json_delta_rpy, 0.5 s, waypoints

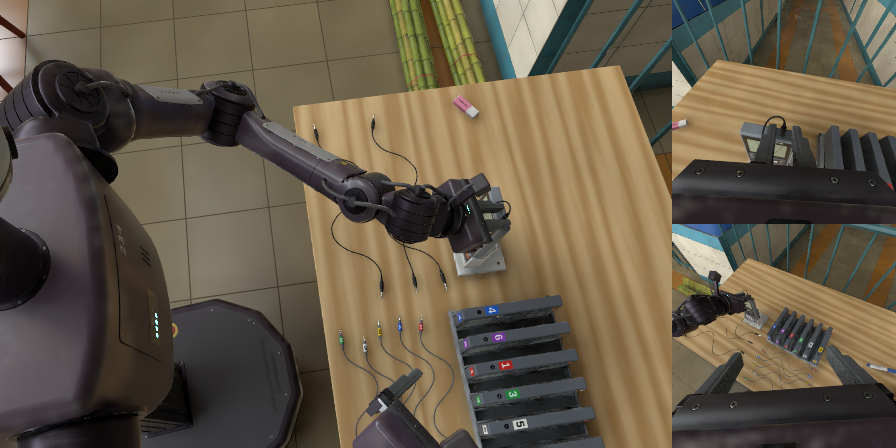R 445 -231 483, 61 31 -73, 48 -88 3, 110. L 671 63 233, 82 3 -57, 3 -100 0, 19. Base. Camera 319 -222 1141, 8 35 -93, 97 -23 0

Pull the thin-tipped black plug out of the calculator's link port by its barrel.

{"right": {"position": {"x": -0.5, "y": 0.0, "z": 0.4}, "rotation": {"roll": -0.1, "pitch": -0.1, "yaw": 0.0}}, "left": {"position": {"x": 13.0, "y": 0.5, "z": -8.5}, "rotation": {"roll": 0.0, "pitch": -0.1, "yaw": -0.1}, "grip": 0.00}, "base": {"forward": -0.3, "left": 0.0, "turn_left": 0.0}}
